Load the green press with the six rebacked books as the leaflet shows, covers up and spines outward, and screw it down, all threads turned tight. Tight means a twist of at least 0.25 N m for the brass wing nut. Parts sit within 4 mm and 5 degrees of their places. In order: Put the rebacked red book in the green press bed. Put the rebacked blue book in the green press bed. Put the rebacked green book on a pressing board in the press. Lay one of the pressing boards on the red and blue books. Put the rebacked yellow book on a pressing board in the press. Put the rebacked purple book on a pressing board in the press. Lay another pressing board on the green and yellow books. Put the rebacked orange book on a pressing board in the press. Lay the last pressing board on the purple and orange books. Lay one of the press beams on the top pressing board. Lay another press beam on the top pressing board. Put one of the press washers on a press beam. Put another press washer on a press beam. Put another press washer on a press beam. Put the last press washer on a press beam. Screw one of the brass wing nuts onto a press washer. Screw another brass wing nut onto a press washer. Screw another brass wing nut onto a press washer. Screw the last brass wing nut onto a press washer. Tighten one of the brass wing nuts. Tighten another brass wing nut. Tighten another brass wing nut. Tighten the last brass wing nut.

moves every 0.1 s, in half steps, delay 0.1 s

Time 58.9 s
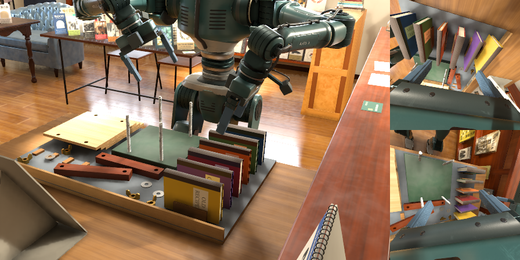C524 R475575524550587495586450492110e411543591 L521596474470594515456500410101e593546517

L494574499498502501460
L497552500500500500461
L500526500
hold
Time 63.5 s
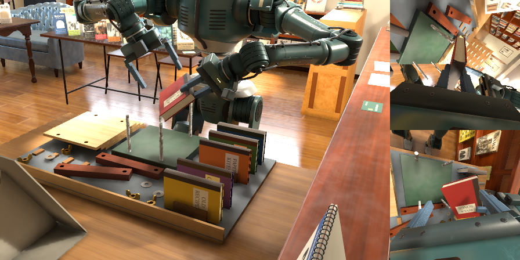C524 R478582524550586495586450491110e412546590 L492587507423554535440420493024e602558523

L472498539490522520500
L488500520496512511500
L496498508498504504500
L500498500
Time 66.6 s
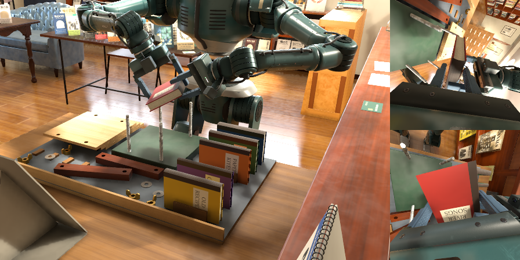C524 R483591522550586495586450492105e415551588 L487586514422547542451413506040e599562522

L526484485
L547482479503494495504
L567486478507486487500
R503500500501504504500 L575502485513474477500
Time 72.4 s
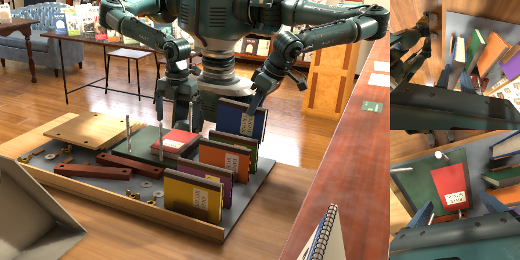C524 R488612523502600497590497456110e434545575 L540602517463592514448492415024e627544544

R473396498492482473500 L449444494481540538500
R462412500490476465500 L438468495480544539500
R460422501489472460500 L431478496478544540500
R458430502491472459500 L428484495479544542500
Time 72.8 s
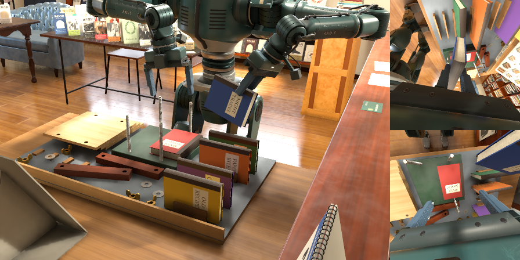C524 R483591523519598494592480468110e422538582 L531590516447583515431468435024e627545543

R461434502490474462500 L425488495480542539500
R470446501492480471500 L421492496481540538500
R480466500494486479500 L416496497481540535500
R500500500497492490500 L415500495481538535500e445528452
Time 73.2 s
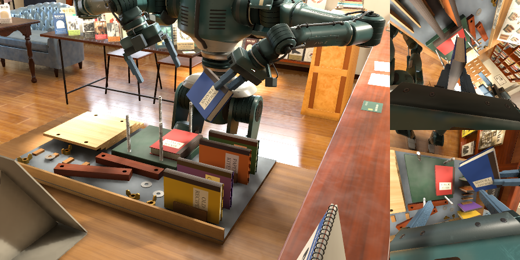C524 R476577523546589493588454487110e412542590 L515587515431569523428440464024e621549536

R516528498 L414500496481538535500
R523540497 L416500497483536534500
R522536498 L424500496485534532500
R514522499 L440498498487526525500
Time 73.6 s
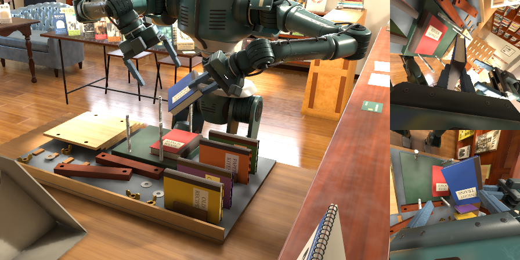C524 R477580523550586494586450491110e412546590 L497587515424555536439421492024e607556526

L462500500491518517500
R500500500 L482498499
Re498494501 L494498499500502503500
hold
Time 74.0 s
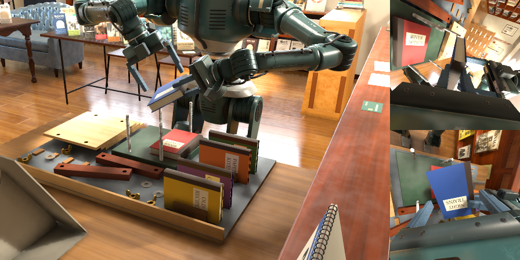C524 R479583523550586494586450491110e412547590 L487587514423548543450414506024e599561522

hold
L501500502501500502500
hold
hold
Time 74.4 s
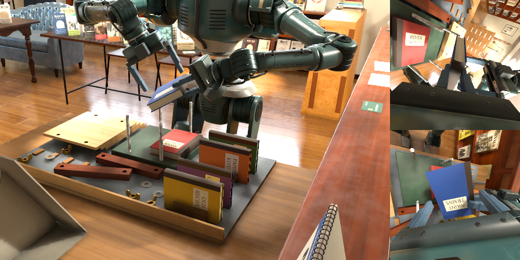C524 R479583523550586494586450491110e412546590 L487587514423547543450414506024e599561522

hold
R509518498
R519536495
R526546495 L500498500
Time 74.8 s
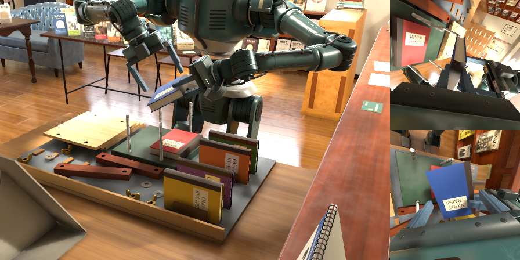C524 R479584523550586493586450491110e412547590 L488587514423547543450413506024e599562522

R525540496502500499500
R514524499
hold
R501500502
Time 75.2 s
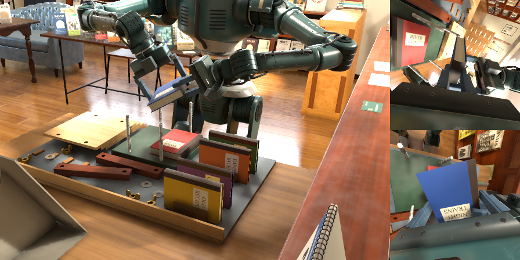C524 R484592522550586494586449490110e415551588 L488587514423547543450413506024e599562522

R500500500500500500460
R500500500500500500460
R500500500500500500460
R501500502500498500490
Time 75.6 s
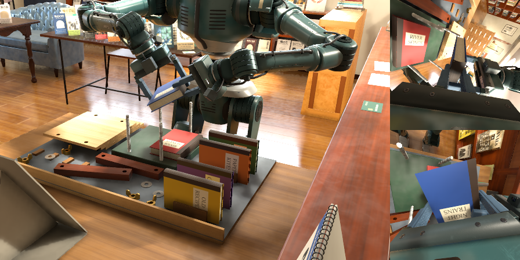C524 R484592522550586494586449490105e415551588 L487587514423547543450413506024e599562522

R500500500500498500490
R501500502500500500490 L500498500
L500498500501502502500
hold
hold
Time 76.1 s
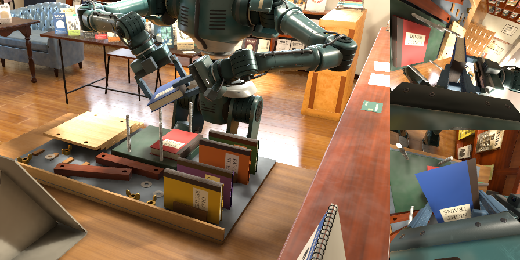C524 R484592522550586494586449490105e415551588 L488587514423547543450413506024e599562522

hold
hold
L500498500500500500516
hold
hold
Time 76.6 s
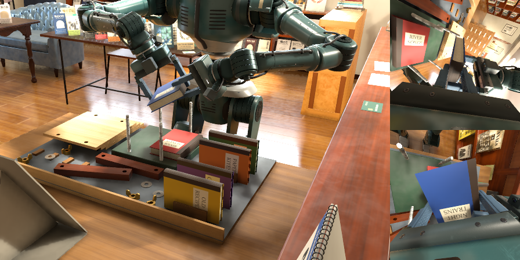C524 R484592522550586494586450491105e415551588 L487587514423547543450413506033e599562522

hold
L511496494
L529484485
L552482475502492493500
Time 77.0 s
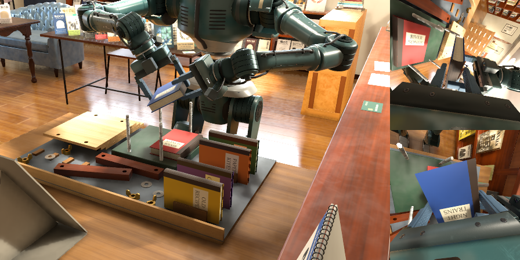C524 R484592522550586494586450491105e415551588 L489586513423547543450413506040e599561522

L568492467509478483500
R497498502498492501500 L572512472517466469500
R494498505494478502500 L565532480520458461500
R489500509490460503500 L559544487522452457500
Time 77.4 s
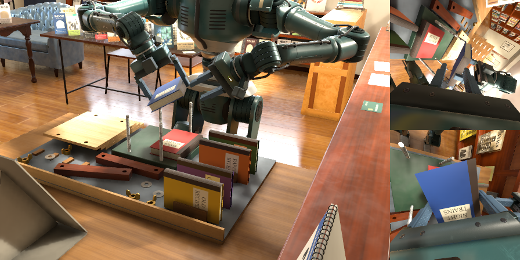C524 R484592522550587496586450495105e415551588 L503586507424556534438422489040e608557527

R484504515485442504500e505496496 L557548489524450456500
R480504516481430505500 L558548490524450456500
R478504517481426505500 L558548490524450456500
R478504517482426506500 L559548492524450456500
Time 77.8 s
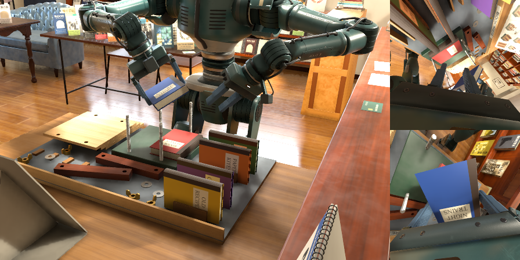C524 R480593525547588506581455537105e416551587 L515596505435574519428449453040e615552531

R478504517479424506500 L559546492526450455500
R477504516479424506500 L561546493524450456500e503486500
R475504514479424506500 L559544494522452457500e499494498
R475504514481424505500 L552536495519458462500e494500495
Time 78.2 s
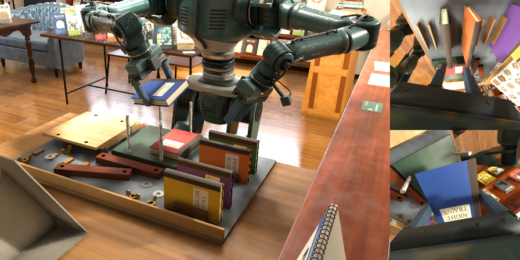C524 R475594528536592516550467580105e418551585 L527606503455588514440482422040e617550533

R475504514481424505500 L539528498515468471500e492502493
R477504513479424506500 L523518497508480481500
R474504512479424506500e496490501 L510506500504492492500
R476504511481424508500e491488507 L503500500
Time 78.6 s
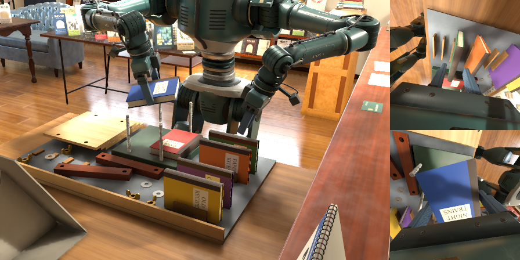C524 R470595531521596518500482598105e419550585 L534612503469594515455499411040e616550532

R475504510482426506500e487486510
R476504508481426505500
R476504508481424505500
R477504510479424506500
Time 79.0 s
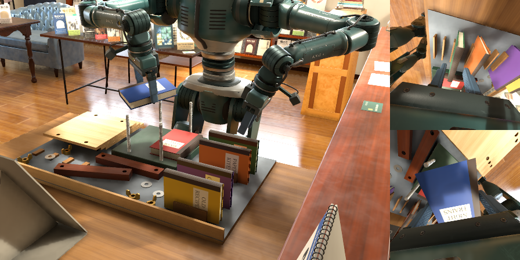C524 R465597533508599512448494585105e416548586 L534611503469594515455500411040e616550532

R476502508479424506500
R482524506484436505500
R488566504490458503500
R494604502496478501500
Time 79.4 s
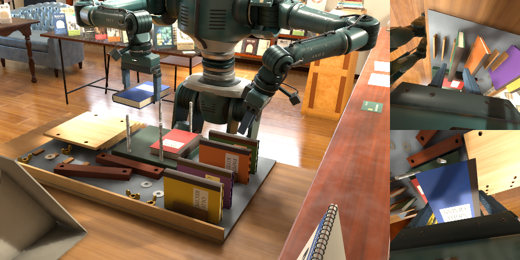C524 R461601535500600501414500551105e412548591 L534611503469594515455500411040e616550532

R498616501e505550503
R501604502500498500500
R503578500
R502546499
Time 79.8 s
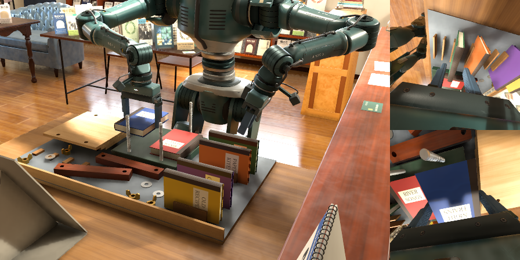C524 R460623535500600500411500545105e412559592 L534611503469594515455500411040e616550532

R500518500
hold
hold
hold
hold
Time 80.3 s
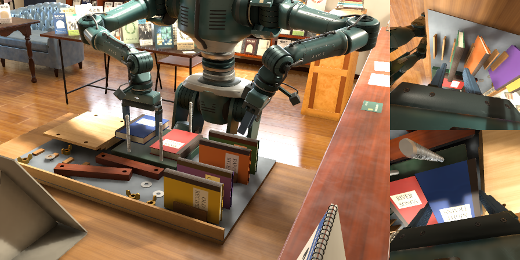C524 R460628534500600500411500545105e413562592 L534611503469594515455500411040e616550532

hold
hold
R500496500 L500502500
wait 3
R501506502497498500500 L498522501
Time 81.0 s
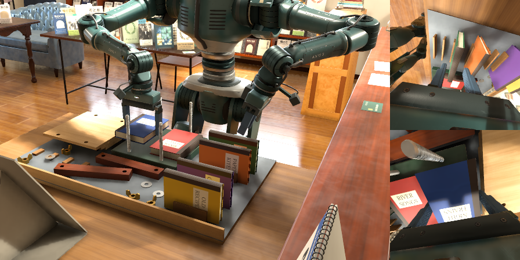C524 R460627534500600500411500546105e413562592 L534612503469594515455500411040e616550532

R504514505496498498500 L498544501
R504522505 L501556502
R503524500 L501550502
R502524499 L501530502
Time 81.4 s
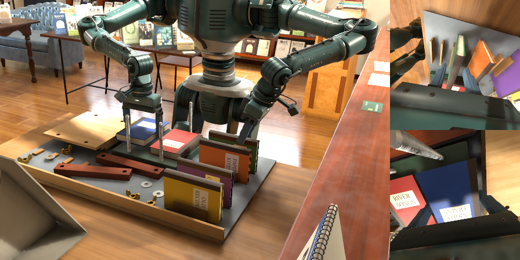C524 R461631535501600498411501545105e412563593 L534621503469594515455500411040e615552531

R500520500 L500510500
hold
R500502500
hold
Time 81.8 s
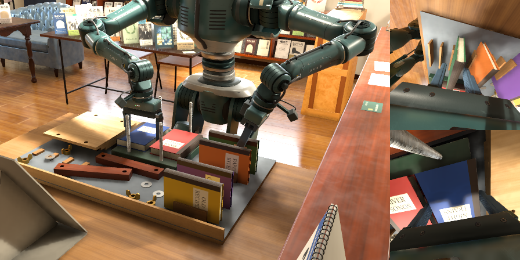C524 R461634535501600498411501545105e413566593 L534623503469594515455500411040e615553531

R500500500500500500510 L500500500500500500460
hold
hold
hold
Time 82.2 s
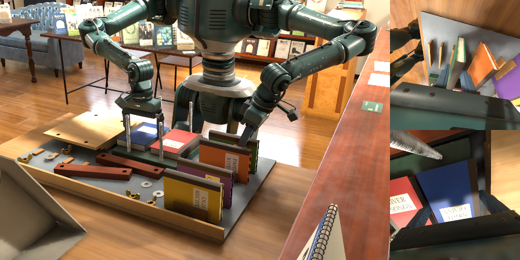C524 R461634535501600498411501545110e413566593 L534623503469594515455500411022e615553531

hold
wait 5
R500502500
hold
hold
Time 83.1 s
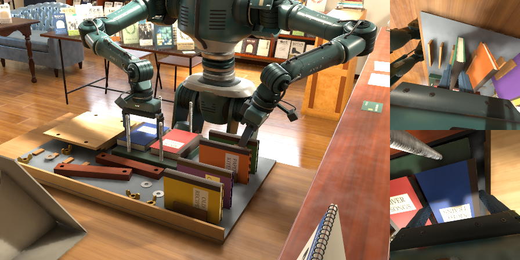C524 R461635535501600498411501545110e413566593 L534623503469594515455500411018e615553531

hold
R501490502495500491500
R501480502491500482500
R503480500491500479500
R507484499494500482500
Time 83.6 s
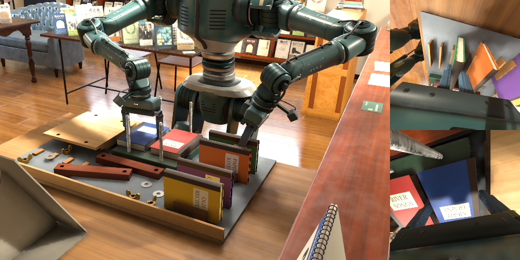C524 R461633535507600495411508545110e411566596 L534623503469594515455500411018e615553531

R512490496
R513494495
R504484499
R492470503
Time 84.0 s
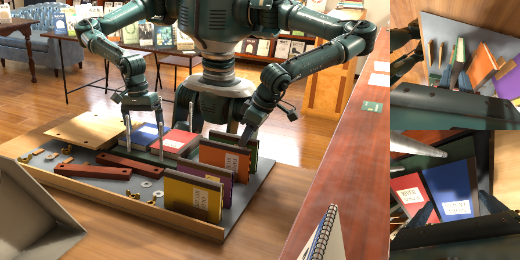C524 R463630535515599492412517544110e409566598 L534623503469594515455500411018e615553531

R490460503
R496460501
R500474500
R500490500
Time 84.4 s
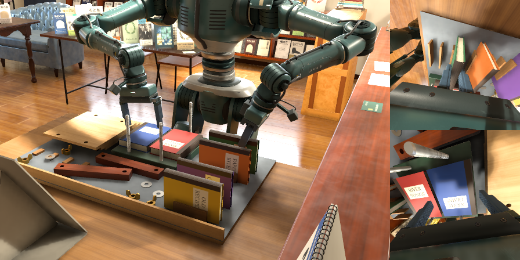C524 R462623535515599492412517544110e407563599 L534623503469594515455500411018e615553531

hold
R500500500
R500498500500502500500 L500496500
R493488498500512500500 L500480500
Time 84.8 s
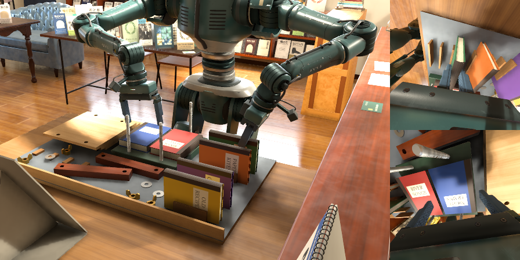C524 R462622535515599492412516544110e407562598 L534623503469594515455500411018e615553531

R484474495502524499500e491482505 L499458498
R469456493505544496500e486474508 L498430501
R458440492508562497500e483470514 L498408501
R447424488509582495500e483464514 L499400498
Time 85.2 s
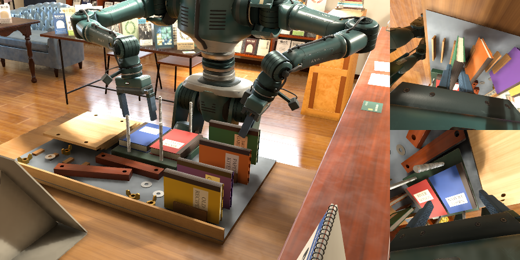C524 R457615534514599491425517564110e405559599 L534613503470594515455500411018e616551532

R438422485511598494500e484466512 L500406500
R432456482510606490500e484480518 L500426500
R430498481507610487500 L500448500
R428528480505610486500 L497474500
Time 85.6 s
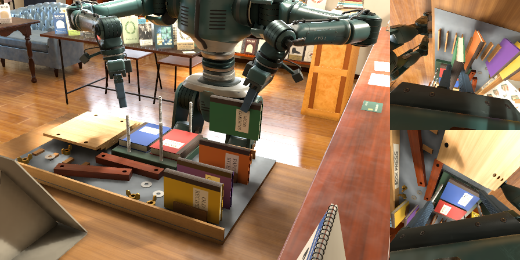C524 R444603531513598488486514598110e402553603 L534595503470594515455500411018e617547532

R428540480503610488500
R430544481502608486500
R428542480500608487500e492518522
R426538479494608489500e492514522
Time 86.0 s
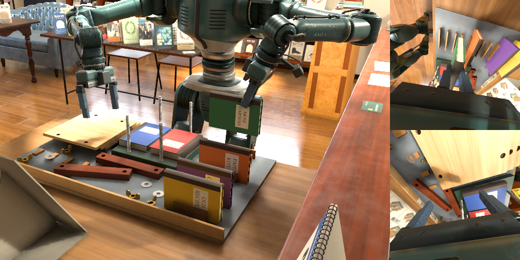C524 R429611526512597480562509578110e399558608 L534593503470594515455500411018e617546532

R426534479490610490500e493518521
R425532482488610491500e495518516
R425530482488606491500e499516508
R435526485489594493500
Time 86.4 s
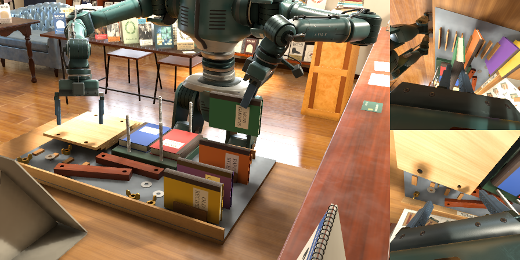C524 R413618522499595469599505510110e398561612 L534593503470594515455500411018e617546532

R446522489491580495500
R461516492493558498500
R475512497496536498500
R488504497499518498500
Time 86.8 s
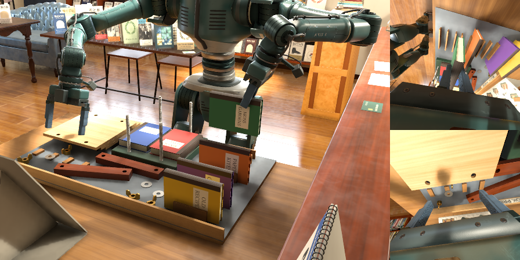C524 R403622519486594468592500460110e399565612 L534593503470594515455500411018e617546532

hold
R500500500
hold
hold
R500518500
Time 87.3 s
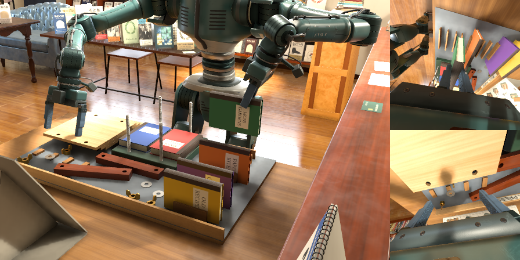C524 R402623519485594468589499455110e399565611 L534593503470594515455500411018e617546532

R501536502500502500500
R503544508
R508536514
R516522533
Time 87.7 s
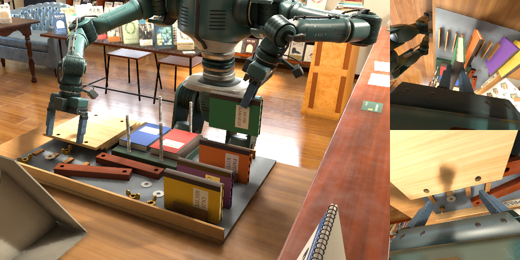C524 R402629520485594468589499454110e400568611 L534593503470594515455500411018e617546532

R527508550e481498540
R531502562500498500500
R532502564
R530504558
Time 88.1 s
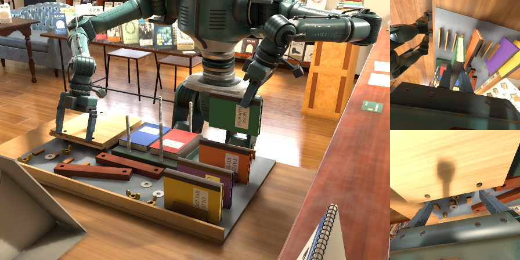C524 R408631530485593467589499455110e397568619 L534593503470594515455500411018e617546532

R523502543 L500498500
R511502524
R505502509
hold
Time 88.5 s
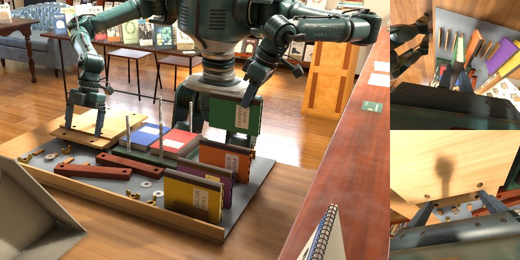C524 R411631538485593468589499455110e395568626 L534593503470594515455500411018e617546532

hold
R500478500500498500460
R498456501499496506460
R499450508495486526460
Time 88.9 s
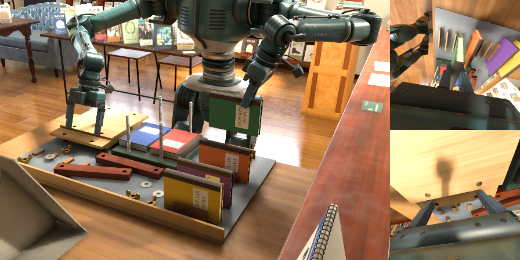C524 R411629538485593468590499456100e394568626 L534593503470594515455500411018e617546532

R505462519492474545460
R509472528490468556460e493486511
R509478531491466560460
R509478531491466560460
